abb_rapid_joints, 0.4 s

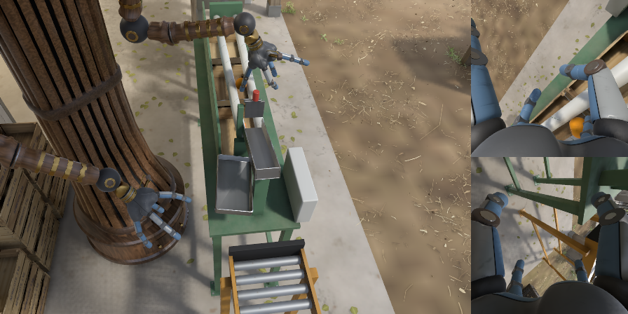R joints 92 28 -145 77 -22 -20 95, 497 -132 13, 59 28 -75, 80 -34 50, 195, tips 0 -110 179, 110 0 179, 0 109 179, -109 0 179. L joints 20 -11 15 113 3 -72 93, 487 549 260, 41 28 -87, 60 -80 3, 63, tips 0 41 178, 146 0 158, 0 -41 179, -146 0 158. Torso joints 651. Camera 1063 -503 1221, -36 50 -78, 79 62 3
T_ROB_R: MoveAbsJ [92.0,28.3,-145.4,76.8,-22.3,-19.8,95.2], vmax, fine, tool0;
T_ROB_R: g_MoveTo 195.4;
T_ROB_R: Set_thumb [0.0,-109.7,178.9];
T_ROB_R: Set_index [110.1,-0.1,179.1];
T_ROB_R: Set_middle [0.0,109.5,179.0];
T_ROB_R: Set_ring [-109.4,0.0,179.0];
T_ROB_L: MoveAbsJ [20.1,-11.3,15.4,112.7,3.2,-72.1,93.1], vmax, fine, tool0;
T_ROB_L: g_MoveTo 62.7;
T_ROB_L: Set_thumb [0.0,41.1,178.3];
T_ROB_L: Set_index [145.9,0.0,157.6];
T_ROB_L: Set_middle [-0.1,-41.1,178.6];
T_ROB_L: Set_ring [-145.8,0.2,157.5];
Set_torso [650.8];

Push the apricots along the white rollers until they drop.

T_ROB_R: Set_thumb [0.0,-109.6,178.9];
T_ROB_R: Set_index [110.1,-0.2,179.0];
T_ROB_R: Set_middle [0.0,109.4,179.0];
T_ROB_L: MoveAbsJ [24.7,-12.1,16.9,112.6,3.0,-71.0,87.8], vmax, fine, tool0;
T_ROB_L: g_MoveTo 62.4;
T_ROB_L: Set_thumb [0.0,41.2,178.3];
T_ROB_L: Set_index [146.1,0.0,157.4];
T_ROB_L: Set_middle [-0.1,-41.1,178.5];
T_ROB_L: Set_ring [-148.5,-1.0,155.1];
